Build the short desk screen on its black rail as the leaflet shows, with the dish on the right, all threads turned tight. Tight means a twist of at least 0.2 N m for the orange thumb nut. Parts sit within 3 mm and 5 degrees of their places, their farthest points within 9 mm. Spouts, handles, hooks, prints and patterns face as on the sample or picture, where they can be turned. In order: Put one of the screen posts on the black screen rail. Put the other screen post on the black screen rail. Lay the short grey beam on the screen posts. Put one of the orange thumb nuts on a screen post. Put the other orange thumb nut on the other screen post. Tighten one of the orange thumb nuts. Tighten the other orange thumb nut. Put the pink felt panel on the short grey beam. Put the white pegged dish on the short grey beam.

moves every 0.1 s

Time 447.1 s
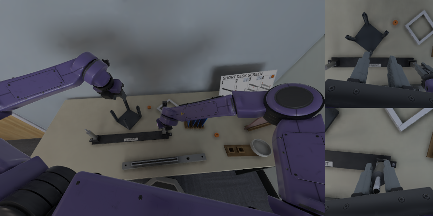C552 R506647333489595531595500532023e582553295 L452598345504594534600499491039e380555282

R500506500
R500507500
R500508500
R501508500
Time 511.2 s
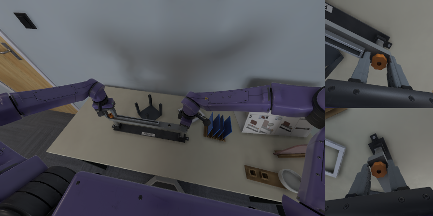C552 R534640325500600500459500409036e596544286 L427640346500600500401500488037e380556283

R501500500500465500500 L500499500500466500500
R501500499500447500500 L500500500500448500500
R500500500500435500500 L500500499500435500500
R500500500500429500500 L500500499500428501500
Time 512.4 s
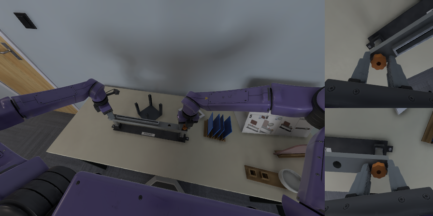C552 R534640325500600500599500516036e596544286 L427640346500600500564500423037e378561282

R500500499500423500500 L500500500500424500500
R500500500500423500500 L500500500500424500500
R501500500500424500500 L500500500500424500500
R501500500500424500500 L500500500500423500500
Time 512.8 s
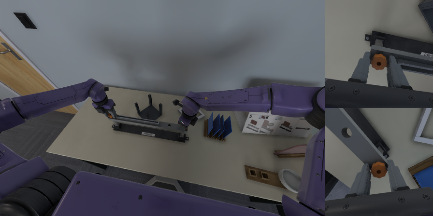C552 R535640325500600500556500583036e596544286 L426640346500600500600500494037e378562282

R500500500500424500500 L500499500500423500500
R500500500500423500500 L500500499500423500500
R500500500500423500500 L501500500500423500500
R500500500500423500500 L501500500500423500500
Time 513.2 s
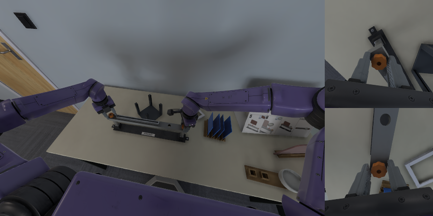C552 R535640325500600500478500598036e597544286 L427640346500600500573500569037e378563281

R500500500500423500500e499498500 L501500500500424500500
R500500500500423500500 L500499500500424500500
R500500500500423500500 L500500500499424500500
R500500500500424500500 L500500500499423500500
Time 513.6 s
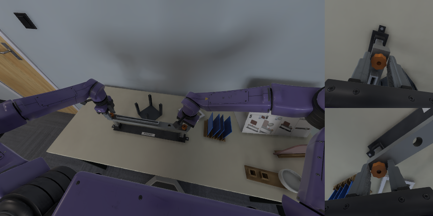C552 R534640325500600500414500551036e597544286 L427640346500600500500500600037e378564281

R500500500500425500500 L500500500500424500500
R500500500500429500500 L500500500500429500500
R500500500500437500500 L500500500500437500500
R500500500500456500500 L500500499500456500500
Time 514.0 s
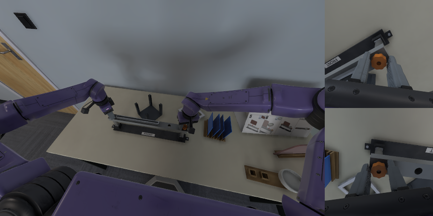C552 R534640325500600500402500480036e597545285 L427640346500600500433500574037e377565281

R500500500500475500500 L500500499500475500500
hold
R500499500500496500482 L500500500500496500482
hold
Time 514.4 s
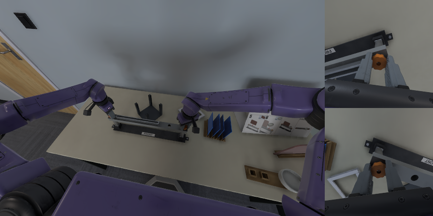C552 R534640325500600500406500466028e597545285 L427640346500600500423500563029e377565281

R500499500500500500500
hold
hold
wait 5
R500499500500516500500 L500500500500517500500
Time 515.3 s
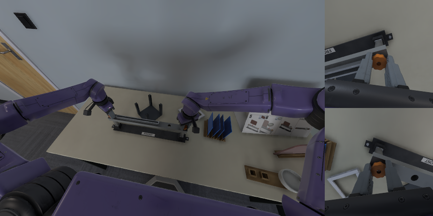C552 R534640325500600500406500466028e597545285 L426640346500600500423500563029e377565281

R500499500500534500500 L500500500500535500500
R500499500500553500500e498497499 L500500500500553500500
R500499500500564500500 L500500500500564500500
R500499499500570500500 L500500500500571500500
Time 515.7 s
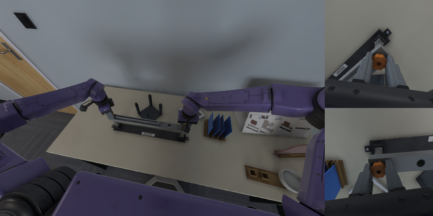C552 R534640325500600500402500519028e596544285 L426640346500600500466500594029e377565281

R500499499500573500500 L500500500500574500500
R500499499500574500500 L500500500500575500500
R500499500500575500500 L500500500500575500500
R500499500500575500500 L500500500500575500500
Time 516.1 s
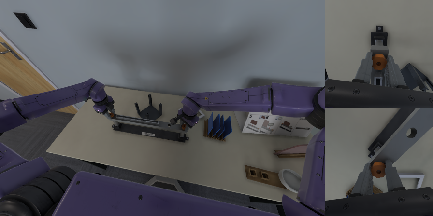C552 R534639325500600500444500583028e596544285 L426640346500600499543501590029e378563282

R500499500500575500500 L500500500500575500500
R500499500500575500500e499498500 L500500500500575500500
R500500500500575500500 L500500500500575500500
R500500500500575500500 L500500499500576500500
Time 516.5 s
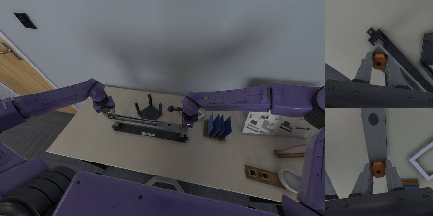C552 R534640325501600500520500598028e596544286 L426640346500600500595501532029e378562282

R500500499500575500500 L500500499500576500500e500501500
R500499499500575500500 L500500500500576500500
R500499499501574500500 L500500500500575500500
R500499499501574500500 L500500500500575500500
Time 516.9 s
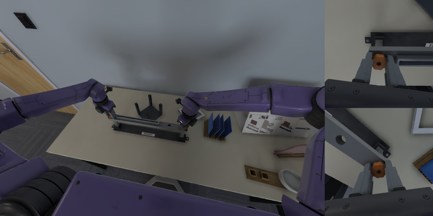C552 R534640325501600500584500555028e596544286 L427640346500600500589500454029e378562282

R500499500500575500500 L500500500500575500500
R500499500500575500500e500498499 L500500500500575500500
R500499500500574500500 L500500500500575500500
R500500500500569500500 L500500500500570500500
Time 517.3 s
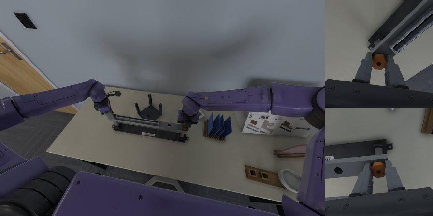C552 R534640325500600499598500479028e596544286 L427640346500600500530500404029e378561282

R500499500500562500500 L500500500500563500500
R500499500500550500500 L500500500500550500500
R500499500500540500500 L500500500500539500500
R500499500500534500500 L500500500500533500500
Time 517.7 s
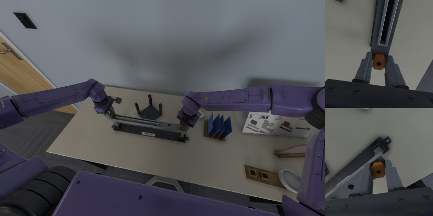C552 R534640325500600499573500432028e596544286 L427640346500600500476500403029e379560282

R500499500500532500500 L500500500500532500500
R500499500500532500500 L500500500500532500500
R500499500501533500500 L500500500500532500500
R501499500501533500500 L500500500500532500500
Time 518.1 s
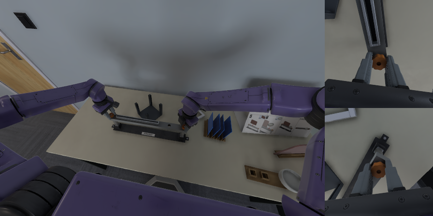C552 R534640325500600499546499411028e596544286 L427640346500600500446500416029e379559282

R501499500501532500500e499497499 L500500500500532500500
R501499500500527500500 L500500500500527500500
R500500500500494500500 L500500500500494500500
hold
